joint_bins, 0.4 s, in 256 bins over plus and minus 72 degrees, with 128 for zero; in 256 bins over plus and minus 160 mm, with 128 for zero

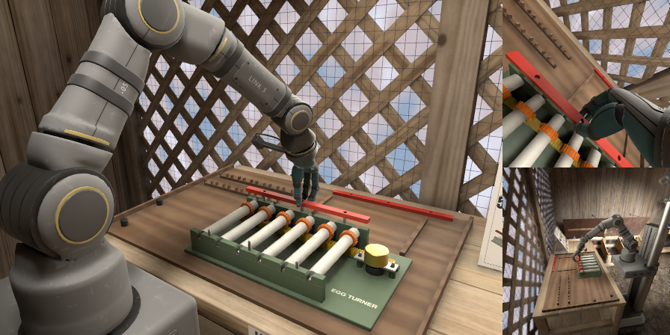R joints -4 30 -16 100 27 27 -29, 541 -50 949, -19 0 -98, 98 1 -19, 13, tips 13 27 105, 18 52 105, 3 53 105. Torso joints 593. Base. Camera -118 -438 1300, 74 59 -34, 61 -79 -4

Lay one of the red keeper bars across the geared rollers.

130 131 131 128 130 125 125 0 128 128 128 128 128 128 128 128 128 128 128 128 128
